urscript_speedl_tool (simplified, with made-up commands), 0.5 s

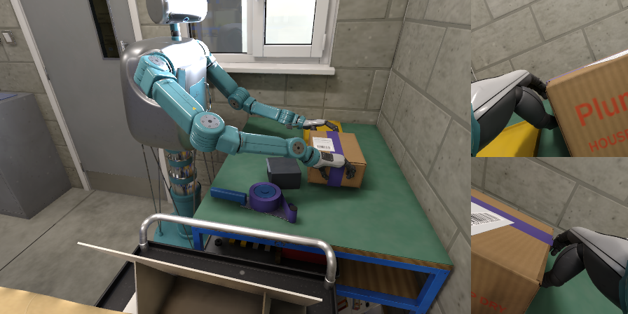R 348 520 769, 40 88 24, 90 -34 -26, 56, tips 15 11 124, 21 82 125, 4 82 125. L 407 519 1048, 51 71 -50, -79 61 6, 50, tips 10 -16 124, 18 -82 125, 4 -81 125. Base. Camera 1409, -1 49 87, 100 3 0

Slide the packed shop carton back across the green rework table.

right: speedl(in_tool([-0.003, -0.004, 0.005, 0.00, 0.00, 0.00]), a=5)
right: rq_move(147)
right: set_thumb([-0.002, 0.001, -0.002])
right: set_index([0.001, -0.001, 0.002])
right: set_middle([0.000, 0.000, 0.000])
left: speedl(in_tool([-0.003, 0.004, 0.003, 0.00, 0.00, 0.00]), a=5)
left: rq_move(115)
left: set_thumb([0.000, 0.000, 0.000])
left: set_index([0.000, 0.000, 0.000])
left: set_middle([0.000, 0.000, 0.000])
set_base([0.000, 0.000, 0.000])
